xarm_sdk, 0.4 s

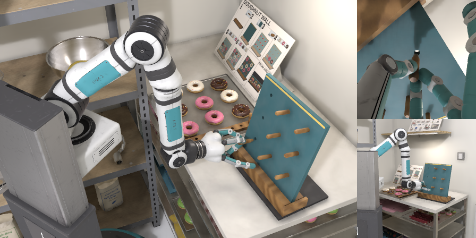R 395 -421 133, 83 -50 -23, 20 -12 97, 6, tips 0 -12 145, 89 -29 145, 5 7 146, -8 10 146, -89 -29 145. Base. Camera -563 -835 1146, 62 43 -66, 54 -84 -3
arm.set_servo_cartesian([395.0, -420.7, 132.6, 103.4, -0.3, 58.8])
arm.set_gripper_position(33)
arm.move_thumb(0.0, -11.8, 145.3)
arm.move_index(89.0, -29.0, 145.4)
arm.move_middle(5.1, 7.3, 145.9)
arm.move_ring(-7.8, 9.9, 146.1)
arm.move_little(-89.4, -28.8, 144.9)
base.move(0.0, 0.0, 0.0)

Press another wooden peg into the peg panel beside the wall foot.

arm.set_servo_cartesian([395.5, -420.2, 133.0, 103.4, -0.3, 58.8])
arm.set_gripper_position(105)
arm.move_thumb(-1.0, 17.2, 121.3)
arm.move_index(88.9, -29.1, 145.4)
arm.move_middle(-10.9, -14.7, 125.9)
arm.move_ring(10.1, -15.0, 122.2)
arm.move_little(-89.2, -28.6, 145.1)
base.move(0.1, 0.0, 0.0)
